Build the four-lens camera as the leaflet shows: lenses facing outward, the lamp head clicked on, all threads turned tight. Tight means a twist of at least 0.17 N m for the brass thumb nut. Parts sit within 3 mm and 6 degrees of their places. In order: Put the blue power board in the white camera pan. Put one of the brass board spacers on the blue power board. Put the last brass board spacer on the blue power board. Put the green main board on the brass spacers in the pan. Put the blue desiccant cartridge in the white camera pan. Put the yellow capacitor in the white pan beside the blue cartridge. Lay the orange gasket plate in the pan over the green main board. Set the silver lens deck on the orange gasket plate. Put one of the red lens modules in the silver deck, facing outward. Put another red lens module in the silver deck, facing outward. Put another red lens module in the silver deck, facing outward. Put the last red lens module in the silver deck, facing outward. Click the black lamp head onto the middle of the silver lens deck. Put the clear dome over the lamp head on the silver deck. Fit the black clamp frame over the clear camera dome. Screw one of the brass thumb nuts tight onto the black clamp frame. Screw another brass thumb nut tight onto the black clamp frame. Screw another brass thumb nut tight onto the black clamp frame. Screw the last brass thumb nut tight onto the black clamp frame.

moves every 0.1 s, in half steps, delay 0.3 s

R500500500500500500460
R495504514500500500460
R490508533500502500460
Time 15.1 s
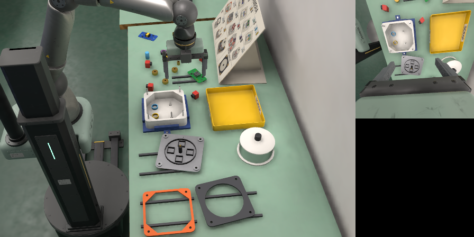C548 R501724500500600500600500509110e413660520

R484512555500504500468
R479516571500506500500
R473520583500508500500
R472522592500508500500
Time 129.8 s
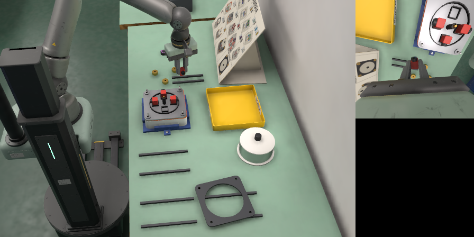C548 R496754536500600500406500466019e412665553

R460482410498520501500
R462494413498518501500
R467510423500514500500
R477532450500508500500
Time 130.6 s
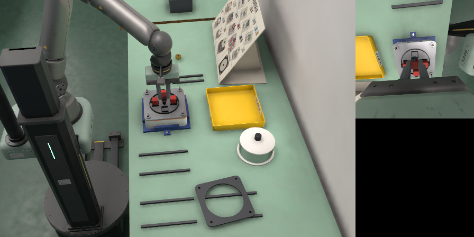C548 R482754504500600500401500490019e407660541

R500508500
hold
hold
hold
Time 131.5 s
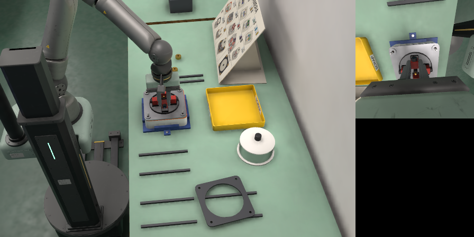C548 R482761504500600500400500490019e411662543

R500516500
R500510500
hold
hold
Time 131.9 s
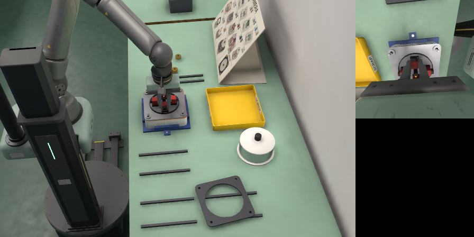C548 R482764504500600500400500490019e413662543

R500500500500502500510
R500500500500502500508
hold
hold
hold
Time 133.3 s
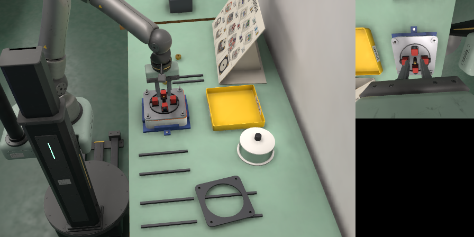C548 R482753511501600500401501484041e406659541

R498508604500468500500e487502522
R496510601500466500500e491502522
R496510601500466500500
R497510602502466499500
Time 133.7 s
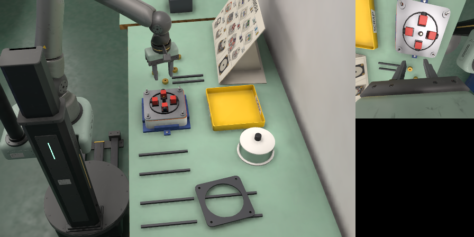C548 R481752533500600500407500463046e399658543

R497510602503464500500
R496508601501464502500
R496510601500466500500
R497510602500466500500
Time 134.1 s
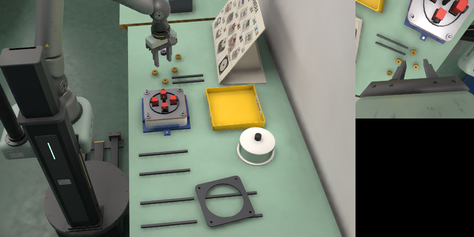C548 R480755556500600500420500440046e397659549

R497512602500468500500
R496516601502472499500
R497524595502474499500
R497532585500478500500
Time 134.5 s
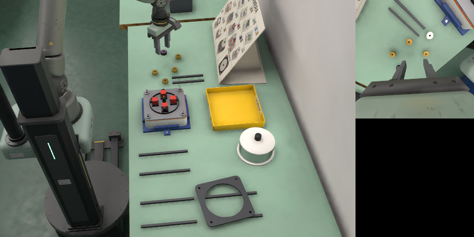C548 R479757579499600499439499421046e398662557

R498542564501484502500
R499546541503488500500
R500540520502492499500
R499532506
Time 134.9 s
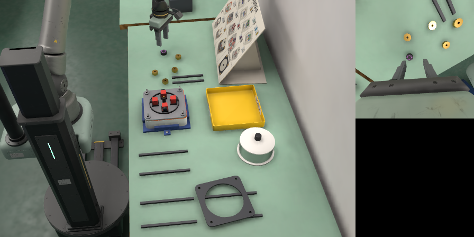C548 R478763599500600499454499411046e400668567

R500518500
R500508500
hold
hold
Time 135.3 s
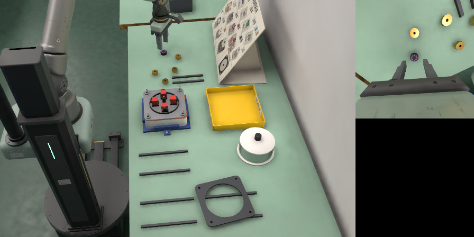C548 R477771602500600500459500409046e402672572

hold
R500514500
R501530502
R501536502
R500536500
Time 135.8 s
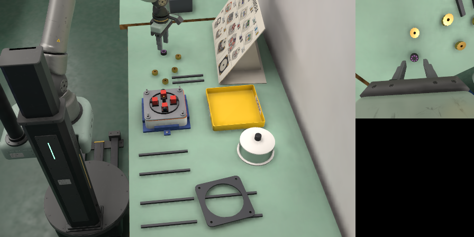C548 R478772602500600500459500409046e403672573

R498530501
R500520503
R500510500
hold
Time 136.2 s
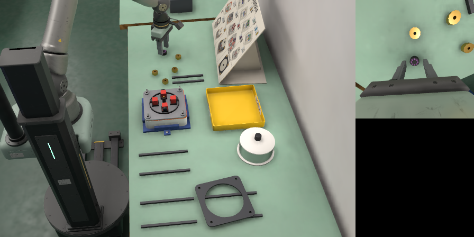C548 R478779603500600500459500409046e405674575

hold
R500498500500500500460
R500500500500500500460
R500500500500500500460
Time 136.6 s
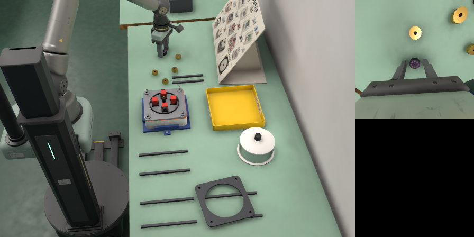C548 R478782603500600500459500409046e405675576

hold
hold
hold
R499478498
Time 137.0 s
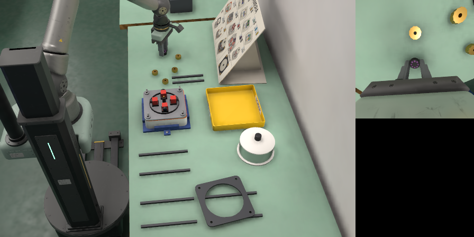C548 R478781603500600500459500409027e405675576

R500454493
R501442472
R503442450
R503446425
R503456408
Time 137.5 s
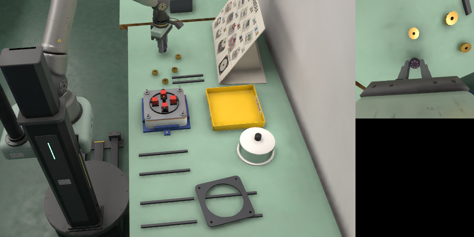C548 R478775601500600500459500409027e404673574

R502464400
R502470400
R503474398
R504476396
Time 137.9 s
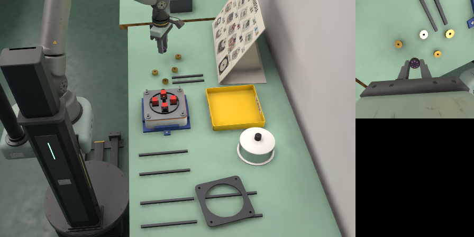C548 R478764584500600500459500409027e401665562

R504474396
R503474398
R503474398
R503476398
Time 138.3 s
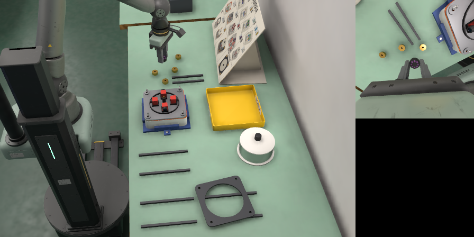C548 R479758561500600500459500409027e400660550

R503476398
R504476399
R505478401
R503486405
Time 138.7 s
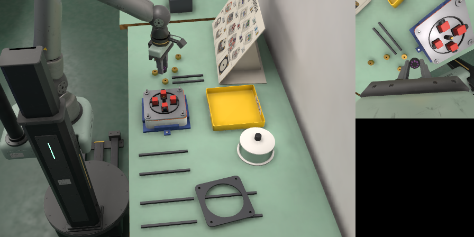C548 R480753538500600500459500409027e398657539

R502506423
R503526448e524508515
R502534473e522510519
R500530493e515506514
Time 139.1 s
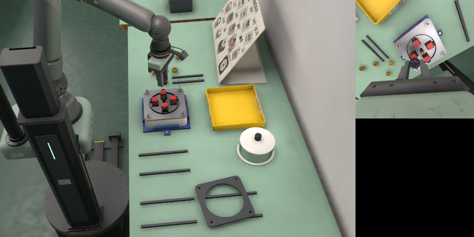C548 R481749517500600500459500409027e399656533

R500518500
R500508500
hold
hold
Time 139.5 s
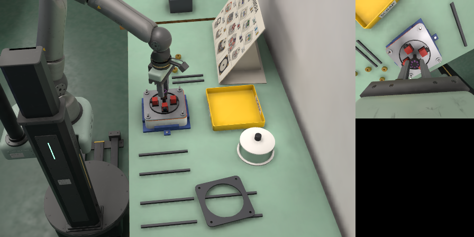C548 R482755512500600500459500409027e403658536

hold
R498506501
R498512501499500498500
R500512500
R500510500
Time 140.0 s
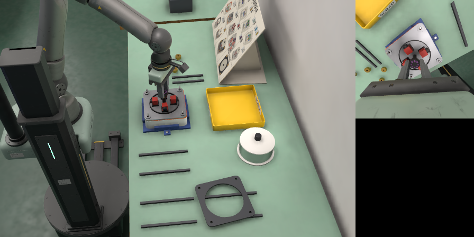C548 R481756512500600500459500409027e404658536

R500510500
R500510500
hold
hold
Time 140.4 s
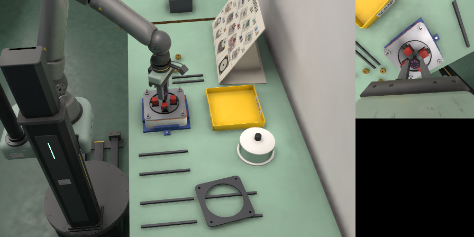C548 R481759512501600499459500409027e404658537

hold
R500506500
R500510500
R500514500
R500518500
R500520500
R500518500
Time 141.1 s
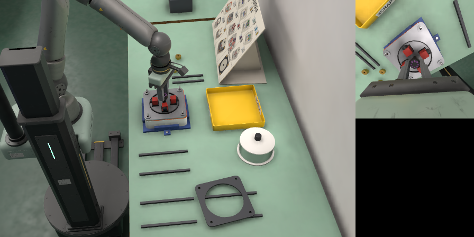C548 R481760512501600500459500409027e405658537

R500512500500500500500
R500506500
R500500500
R500494500
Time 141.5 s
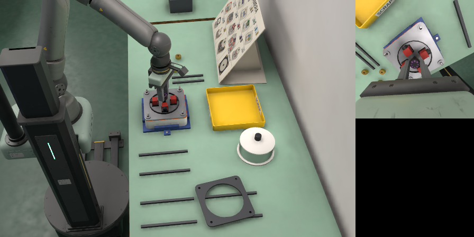C548 R481760512501600500459500409027e406658537

hold
R500494500
hold
hold
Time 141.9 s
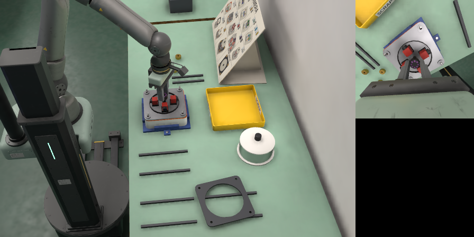C548 R481760512501600500459500409027e405658537

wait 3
R500502500
R500506500500500500510
R500504500500500500508
hold
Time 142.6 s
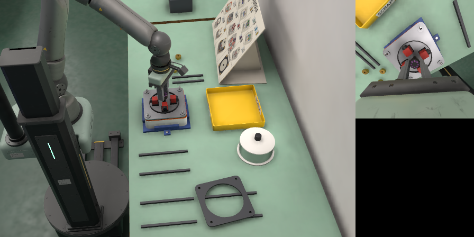C548 R481759512501600500459500409027e405658537

hold
hold
hold
R500496500
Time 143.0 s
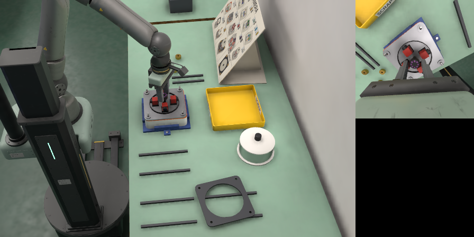C548 R481760512501600500459500409035e405658537

R500486500e501486502
R500470500e502468503
R500458500e500458500
R500448500e495456496
R500450500e495458496
R500458500e499460498
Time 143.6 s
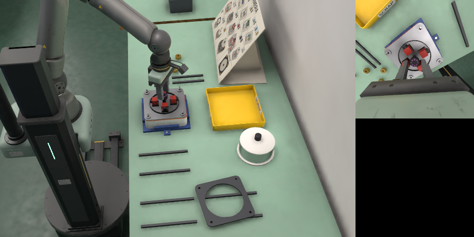C548 R481756512501600500459500409035e405655537

R500464500e501462502
R500464500e501462502
R500462500e500460500
R500462500e500460500
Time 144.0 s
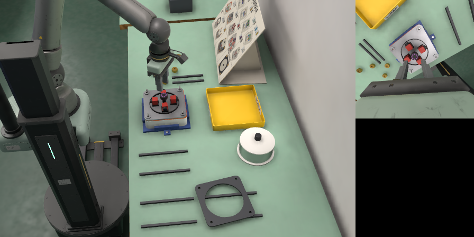C548 R481746512501600500459500409035e404646537

R500468500e505462504
R500482500e508472504
Re505490504
hold
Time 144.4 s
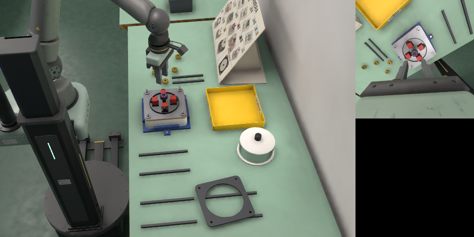C548 R481737512501600500459500409035e404637537

R500500500
hold
hold
B496500500
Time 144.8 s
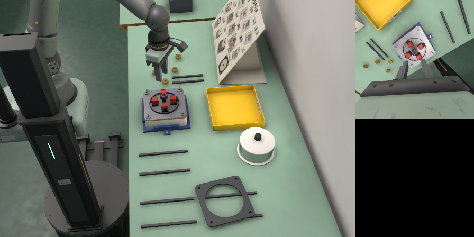C548 R481735512501600500459500409035e405633538

B487500500
B475500500
B462500500
B452499500
B444499500
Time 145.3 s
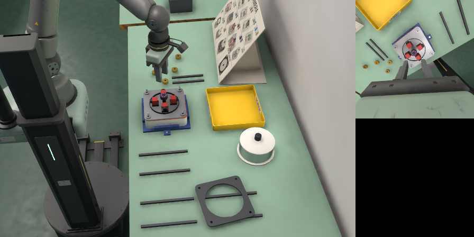C548 R482735510501600499459500409035e406634535

B440500500
B438500500
B439499500
B441499500
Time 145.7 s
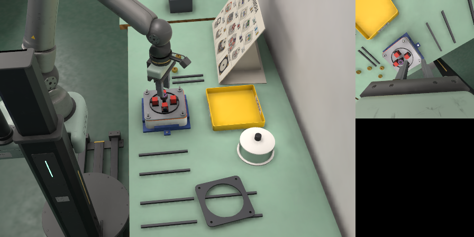C548 R484735490501600499459500409035e408634515

B447500500
B456500500
B466500500
B478500500
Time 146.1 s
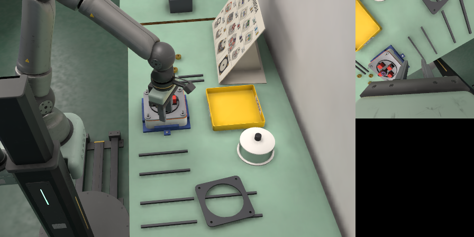C548 R486735462501600500459500409035e410634488

B490500499
hold
hold
hold
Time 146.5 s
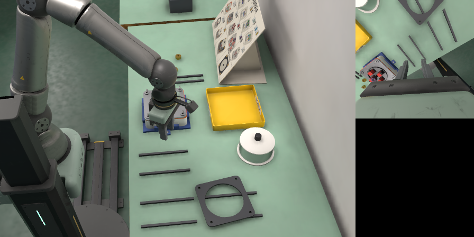C548 R487735446501600500459500409035e411634472

hold
R522502506500498500505
R546504511500494500500
R568508517500490500500
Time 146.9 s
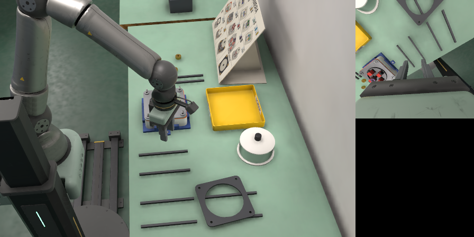C548 R487735446501600500459500409035e411634472

R578508521500488500500
R591510524500484500500
R598510524500480500500
R601510524500478500500
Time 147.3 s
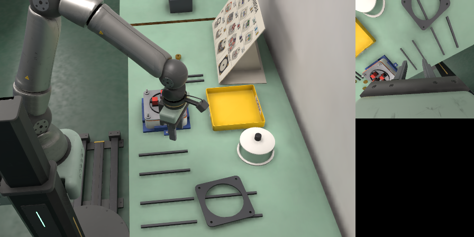C548 R496736448501600500463500407040e420637477

R602510526500476500500
R602510526502476499500
R602510526502476499500
R599512525499478498500
